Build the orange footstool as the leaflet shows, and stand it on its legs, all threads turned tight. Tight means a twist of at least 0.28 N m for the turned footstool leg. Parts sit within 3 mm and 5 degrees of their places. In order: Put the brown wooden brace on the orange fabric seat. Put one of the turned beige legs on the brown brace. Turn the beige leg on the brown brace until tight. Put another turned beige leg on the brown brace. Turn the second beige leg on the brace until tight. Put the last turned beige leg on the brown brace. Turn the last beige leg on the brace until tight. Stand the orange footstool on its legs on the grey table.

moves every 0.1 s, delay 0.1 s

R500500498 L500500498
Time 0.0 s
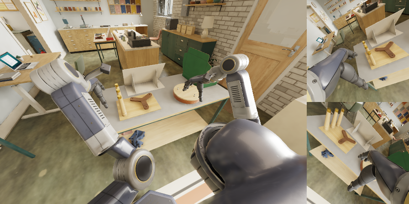C542 R550589364500600500445500584096t515488623i521606624m504606625r487607622l472604602e592595299 L438575342514597521543513411096t515512623i521394624m504394625r487393622l472396602e481584271 E467542

R500499498 L500499498
R500494499e500492502 L499495498e499492501
R499489499e500486501 L499489499e499486501
R499484498e500481501 L499484499e500481501
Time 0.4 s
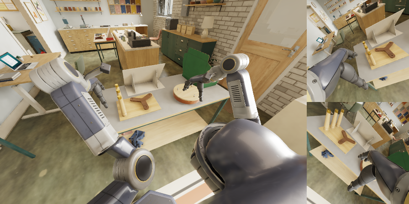C542 R550589364499600500445500584096t515488623i521606624m504606625r487607622l472604602e592595299 L438575342514597521543513411096t515512623i521394624m504394625r487393622l472396602e481583271 E467542

R500480498e500478502 L500480498e500478501
R500475498e501474503 L500475498e499475502
R500474498e501473504 L500475498e499474502
R499478498e500476503 L499478498e500476501
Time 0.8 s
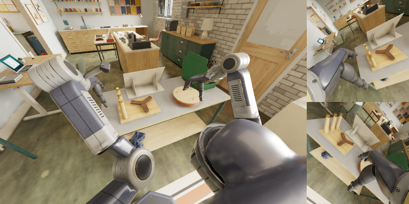C542 R550587364500600500445500584096t515488623i521606624m504606625r487607622l472604602e592594299 L438574342514597521543513411096t515512623i521394624m504394625r487393622l472396602e481582271 E467542

R499481499e500478501 L500481498e500478501
R499481499e500478501 L500481498e500478501
R500480498e500478502 L500480498e499478501
R500481498e500479501 L499481498e499479501
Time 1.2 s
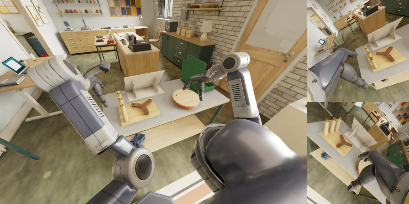C542 R550587364500600500445500584096t515488623i521606624m504606625r487607622l472604602e592594299 L438573342514597521543513411096t515512623i521394624m504394625r487393622l472396602e481582271 E467542

R500481498e500478501 L499481498e500478501
R500480498e500478501 L499481499e500478501
R499480498e500478502 L500480499e500478501
R499481498e500478502 L500481498e500479501
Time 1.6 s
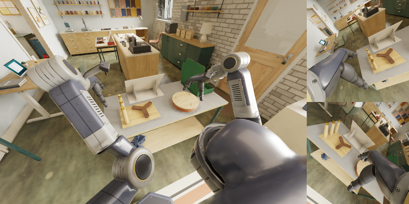C542 R550587364499600500445500584096t515488623i521606624m504606625r487607622l472604602e592594299 L437574342514597521543513411096t515512623i521394624m504394625r487393622l472396602e481582271 E467542

R500481498e500479501 L500482498e500479501
R500481498e500478501 L500481498e500479500
R500480499e500478501 L500480498e500478501
R500480499e500478502 L499480498e500478501
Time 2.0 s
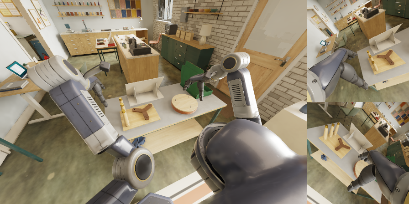C542 R550587364499600500445500584096t515488623i521606624m504606625r487607622l472604602e592594299 L438574342514597521543513411096t515512623i521394624m504394625r487393622l472396602e481583271 E467542

R499481498e500479501 L499482498e500479501
R499485498e500481499 L499485498e500481499
R500490498e500486498 L500490498e501486499
L500496498
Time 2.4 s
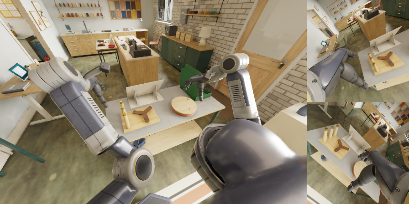C542 R550589364500600500445500584096t515488623i521606624m504606625r487607622l472604602e592595298 L438575342514597521543513411096t515512623i521394624m504394625r487393622l472396602e481584271 E467542

R500499498
hold
hold
hold
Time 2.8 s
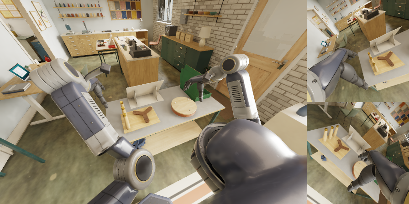C542 R550589364499600500445500584096t515488623i521606624m504606625r487607622l472604602e592595298 L438575342514597521543513411096t515512623i521394624m504394625r487393622l472396602e481583271 E467542

hold
B502498497
B506493492
B512486485
B517480478
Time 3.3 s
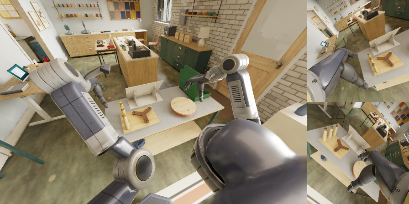C542 R550588365500600500445500584096t515488623i521606624m504606625r487607622l472604602e594595301 L438575342514597522543513411096t515512623i521394624m504394625r487393622l472396602e483584274 E467542

B522475471
B527470466
B531465461
B533460455
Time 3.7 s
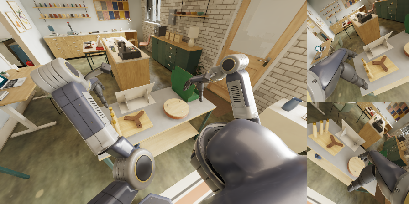C542 R550589364500600500445500584096t515488623i521606624m504606625r487607622l472604602e594595300 L438575342514597521543513411096t515512623i521394624m504394625r487393622l472396602e483583274 E467542

B536456451
B539453448
B541450445
B543448442
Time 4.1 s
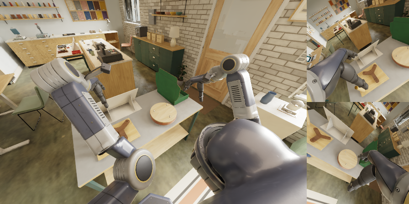C542 R551589364500600500445500584096t515488623i521606624m504606625r487607622l472604602e595595300 L438575342514597521543513411096t515512623i521394624m504394625r487393622l472396602e485583275 E467542

B544447441
B543447440
B542447441
B542448442
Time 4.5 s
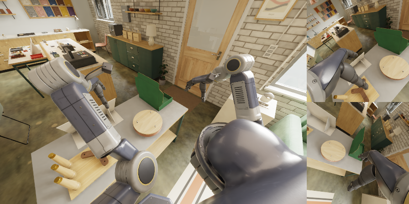C543 R554589359500600499445501584096t515488623i521606624m504606625r487607622l472604602e601595289 L442575337515597520543512411096t515512623i521394624m504394625r487393622l472396602e492583266 E467542

B541450445
B539453448
B537457452
B534461456
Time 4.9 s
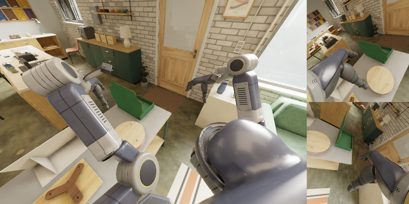C543 R553588359500600500445500584096t515488623i521606624m504606625r487607622l472604602e598595292 L440574337514597521543513411096t515512623i521394624m504394625r487393622l472396602e488583268 E467542

B531465460
B527469465
B522474471
B516480478
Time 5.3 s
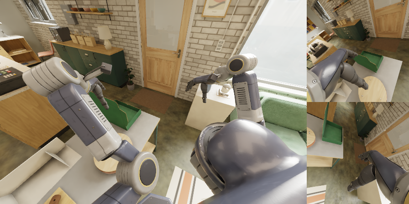C543 R553588358500600500445500584096t515488623i521606624m504606625r487607622l472604602e597595289 L441574336514597521543513411096t515512623i521394624m504394625r487393622l472396602e488583264 E467542

B512487484
B507493491
hold
hold
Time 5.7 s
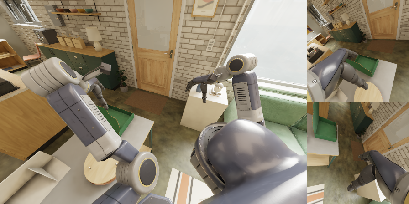C543 R553588358500600500445500584096t515488623i521606624m504606625r487607622l472604602e596594290 L440574336514597521543513411096t515512623i521394624m504394625r487393622l472396602e486583263 E467542

hold
hold
hold
hold
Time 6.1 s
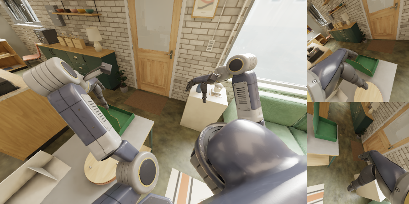C543 R553588359500600500445500584096t515488623i521606624m504606625r487607622l472604602e596595291 L441574337514597521543513411096t515512623i521394624m504394625r487393622l472396602e487583265 E467542

hold
hold
hold
hold
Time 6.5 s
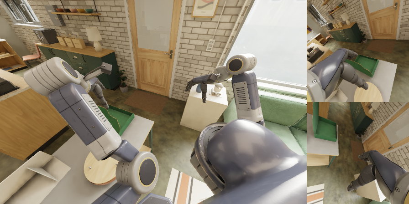C543 R553588359500600500445500584096t515488623i521606624m504606625r487607622l472604602e596595291 L441574337514597521543513411096t515512623i521394624m504394625r487393622l472396602e487583264 E467542

R500500497 E505501
R500501498 E523504
L500501498 E552509
E585515
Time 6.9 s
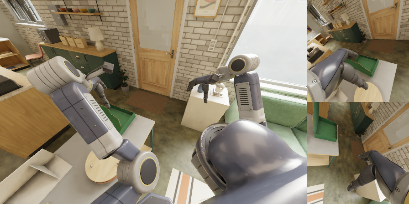C544 R560588356500600500450500587096t515488623i521606624m504606625r487607622l472604602e599595285 L447574340515597520538513408096t515512623i521394624m504394625r487393622l472396602e489583265 E470543

E614521
E634525
E642526
E638525
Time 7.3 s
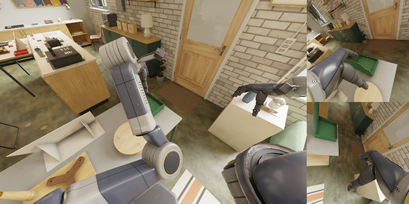C549 R613586310500600500498500600096t515488623i521606624m504606625r487607622l472604602e614593229 L506572350523597510490513401096t515512623i521394624m504394625r487393622l472396602e507581264 E498548

E623522
E596518
E561511
hold
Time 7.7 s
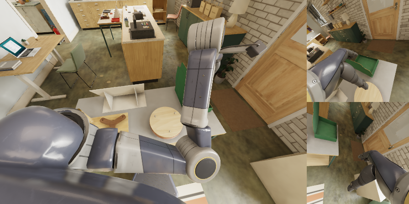C554 R637584243500600500547500588096t515488623i521606624m504606625r487607622l472604602e598591172 L564570331525597498442513419096t515512623i521394624m504394625r487393622l472396602e523579255 E528553

hold
hold
hold
hold
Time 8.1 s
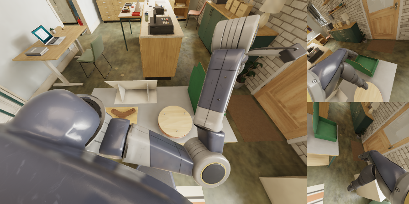C555 R638584233500600500553500585096t515488623i521606624m504606625r487607622l472604602e594591165 L571570326525597496437513424096t515512623i521394624m504394625r487393622l472396602e524579253 E532554

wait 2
Le501505521
Le498516533
L497501500e496519540
Le494517542
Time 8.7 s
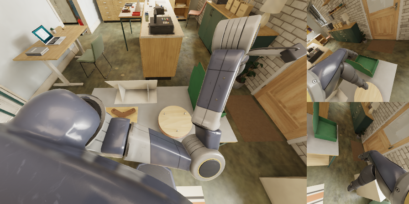C555 R638584233500600500553500585096t515488623i521606624m504606625r487607622l472604602e594591165 L571570326525597496437513424096t515512623i521394624m504394625r487393622l472396602e523585262 E532554

Le492515541
Le491512540
Le490510540
Le489507538
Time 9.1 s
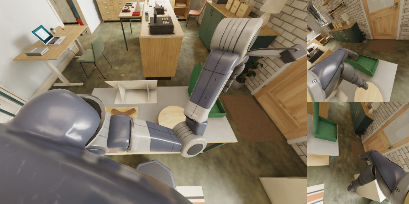C555 R638584233500600500553500585096t515488623i521606624m504606625r487607622l472604602e594591165 L571570326525597496437513424096t515512623i521394624m504394625r487393622l472396602e519592276 E532554

Le487505538
Le486503537
Le490501526
hold
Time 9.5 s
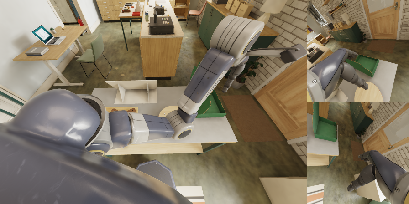C555 R638584233500600500553500585096t515488623i521606624m504606625r487607622l472604602e594591165 L571570326525597496437513423096t515512623i521394624m504394625r487393622l472396602e514595289 E532554

hold
hold
hold
Li501500500r500508501l500501501
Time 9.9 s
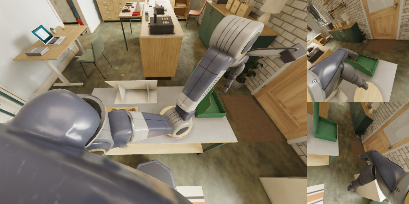C555 R638584233500600500553500585096t515488623i521606624m504606625r487607622l472604602e594591165 L571570326525597496437513424096t515512623i521394624m504394625r487393622l472396602e514595289 E532554

Li502500500m501500500r500538496l502520507
Li502500500m502500500r502563471l505552498
Lr502552451l507562471
Lr502525452l505540452
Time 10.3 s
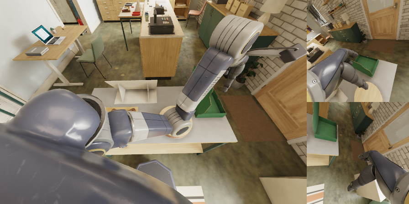C555 R638584233500600500553500585096t515488623i521606624m504606625r487607622l472604602e594591165 L571570326525597496437513424096t515512623i523394624m506394625r489456593l477449599e514595289 E532554

Lr501504474l502512464
Ll500499483
hold
R494505503501499501500t500505501i500495501m500495500r500495500l500497502 L489508501t500492501i500511501m500508500r500500498l500500497
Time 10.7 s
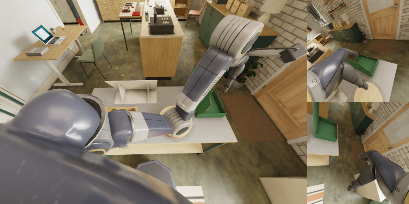C555 R638584233500600500553500585096t515488623i521606624m504606625r487607622l472604602e594591165 L571570326525597496437513424096t515512623i523394624m506394625r490460568l478461562e514595289 E532554

R488513511502498503500 L472521505500499501500t500488501i500514501m500512500
R483519516503498505500t500505501i500494501m500495500r500495500l500497502 L460529508500499502500t500492501i501506500m500512500r500500499
R481520518504498505500t500504501i500498500m500499500r500497500l500497502 L457531509500499502500t500495500i501503500m500505500
R481521518504497505500t500511502i500495501m500498500 L457531509500498502500t500497500i500502500
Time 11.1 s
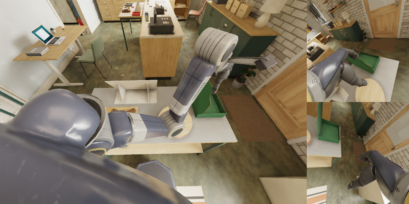C555 R633590238494600503551500586092t515493624i521599626m504601625r488601622l472601604e591597168 L558580328524597496437512423081t515502624i524406625m506406625r490460566l478461560e505606289 E532554

R482521516504497505500t500503501i500499500m500499500 L458531508500498502500t500488501i499507501m500504500r500500498l501499499
R483521516504498505500t500507501i500496501m500497500r500499500 L459531508500499502500t500496500i500502500m500502500r500499500l501500500
R483521516504498505500t500495499i500502500m500499500e500511514 L459531508500499503500t500501500i500499500r500500501
R482521517503497505500t500501500i500499500m500499500 L458531508500498503500r500500501
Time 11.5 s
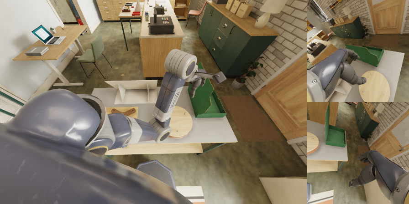C555 R626599247487599509548499588082t515501626i521596626m504599625r488599622l472598606e587606172 L541594333521598497439511421070t515494625i523410626m506409625r490460565l479461559e492618287 E532554

R482520517504497505500t500495499i500502499 L458531508500498502500
R482521517504497505500 L459531509500499502500
R482521516504498505500 L459531509500499503500
R482521516503498505500 L459531508
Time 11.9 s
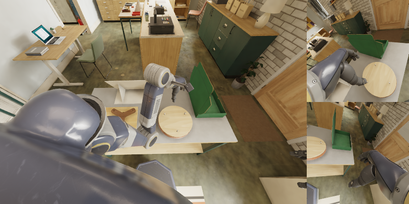C555 R618609255478597513544497590087t515496625i521598625m504599625r488599622l472598606e582614177 L523607337518598497441509420075t515498625i523408626m506409625r490460566l479461560e477627281 E532554

R483521516503497505500 L458532508500498502500
R483521516504497505500 L458532508500498502500
R482521516504498506500 L459532508500499502500
R482521517504498505500 L459532509501498502500
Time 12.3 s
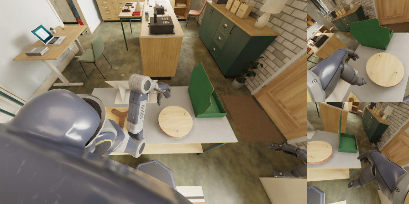C555 R611618263470594518541496591088t515496625i521598625m504599625r488599622l472598606e575620182 L505621341515599498442507419075t515498625i523408626m506409625r490460566l479461560e463632271 E532554

R483522517504497505500e497506512 L458532509501498502500
R482522516504497505500 L458532508500499502500
R482522515503498505500 L459532508500499502500
R482522516503498505500 L459532508500498502500
